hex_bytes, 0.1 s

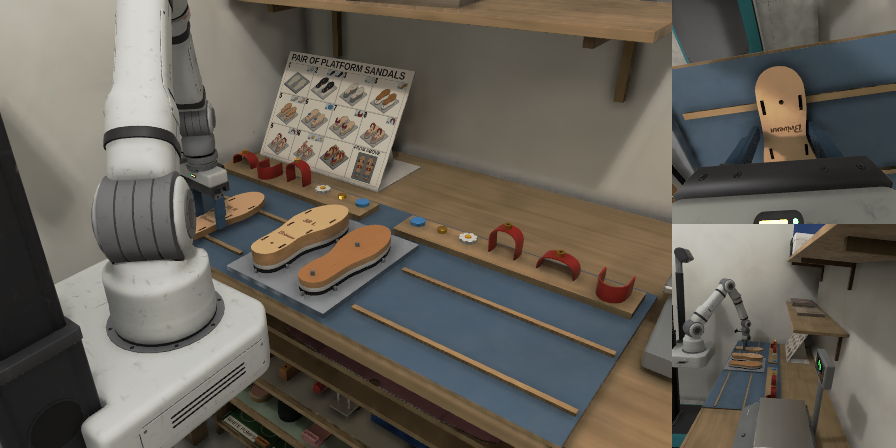R -295 595 1147, 0 100 0, -72 0 69, 70. Base. Camera 1390, -2 48 88, 100 3 0

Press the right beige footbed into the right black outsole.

80080080E8008008005DD800800800
